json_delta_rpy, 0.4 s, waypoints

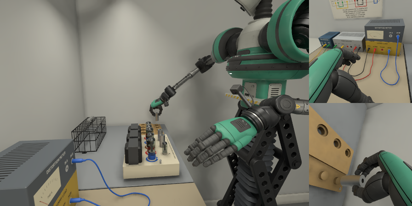R 379 -503 110, -13 -47 -87, 97 -26 0, 20, tips 15 29 124, 23 64 125, 6 63 125, -10 40 60, -21 39 54. L 340 279 201, 50 -32 -81, -78 -57 -25, 96, tips 15 12 123, 21 -106 124, 4 -106 125, -13 -107 122, -28 -104 102. Base. Camera 507 686 411, -9 -98 -18, -100 10 -1

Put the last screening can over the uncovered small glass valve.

{"right": {"position": {"x": 3.5, "y": 96.5, "z": 38.7}, "rotation": {"roll": 1.1, "pitch": 0.1, "yaw": 16.7}, "grip": 0.05, "thumb": {"thumb_x": 2.0, "thumb_y": 15.0, "thumb_z": -4.0}, "index": {"index_x": -1.0, "index_y": -8.0, "index_z": -2.0}, "middle": {"middle_x": 0.0, "middle_y": -7.1, "middle_z": -2.0}, "ring": {"ring_x": 0.0, "ring_y": 1.0, "ring_z": -2.3}, "little": {"little_x": 0.0, "little_y": 1.0, "little_z": -2.0}}, "left": {"position": {"x": 0.0, "y": 0.4, "z": -0.1}}, "base": {"forward": 0.1, "left": 0.1, "turn_left": 0.0}}
